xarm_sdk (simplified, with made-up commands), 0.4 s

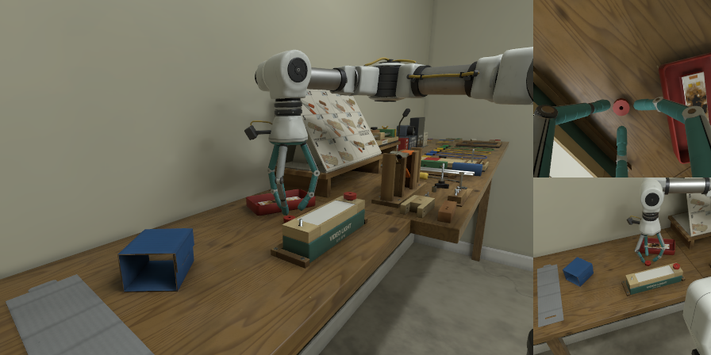R 490 30 41, 0 0 -100, 37 -93 0, 39, tips 0 -26 200, 22 13 200, -23 13 200. Camera 90 526 256, 67 -71 -22, -73 -68 -3
arm.set_servo_cartesian([489.5, 29.9, 41.2, 179.9, -0.2, 21.5])
arm.set_gripper_position(191)
arm.move_thumb(0.0, -26.0, 199.7)
arm.move_index(22.4, 13.1, 199.6)
arm.move_middle(-22.9, 12.9, 199.8)

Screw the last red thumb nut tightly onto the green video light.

arm.set_servo_cartesian([488.7, 30.5, 33.3, 180.0, -0.1, 22.0])
arm.set_gripper_position(169)
arm.move_thumb(0.0, -23.0, 198.7)
arm.move_index(19.4, 11.1, 198.6)
arm.move_middle(-18.9, 10.9, 198.8)
